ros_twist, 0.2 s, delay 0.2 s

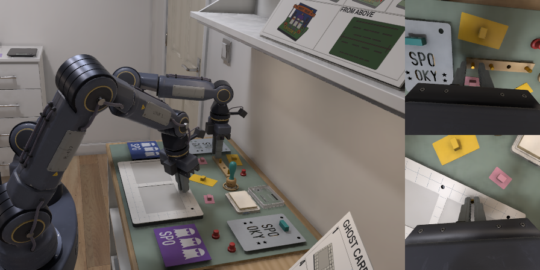R 480 -56 42, 22 13 -97, 49 -87 0, 7. L 661 154 37, 0 0 -100, -1 -100 0, 24. Base. Camera 185 -1009 626, 31 87 -39, 95 -31 7

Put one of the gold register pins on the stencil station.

right_twist: {linear: {x: 0.000, y: 0.000, z: 0.000}, angular: {x: 0.00, y: 0.00, z: 0.00}}
right_gripper: {position: 0.024}
left_twist: {linear: {x: -0.001, y: -0.002, z: 0.000}, angular: {x: 0.00, y: 0.00, z: 0.00}}
left_gripper: {position: 0.006}
cmd_vel: {linear: {x: 0.000, y: 0.000}, angular: {z: 0.00}}
